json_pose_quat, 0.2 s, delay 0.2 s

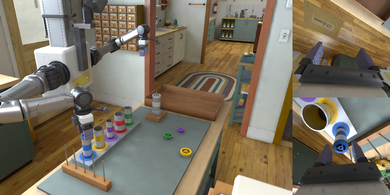R 292 -389 975, 0 0 -100, 73 -68 0, 56. L 345 517 1136, 0 0 -100, 0 -100 0, 94. Base. Camera 729 -1152 1513, -19 90 -40, 98 21 0
{"right": {"position": [0.292, -0.389, 0.975], "rotation": [0.001, 0.917, 0.400, -0.001], "gripper": 0.056}, "left": {"position": [0.345, 0.517, 1.136], "rotation": [0.000, 1.000, 0.000, 0.000], "gripper": 0.094}, "base": [0.000, 0.000, 0.000]}

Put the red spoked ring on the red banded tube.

{"right": {"position": [0.349, -0.445, 1.016], "gripper": 0.065}, "left": {"position": [0.345, 0.517, 1.135]}}
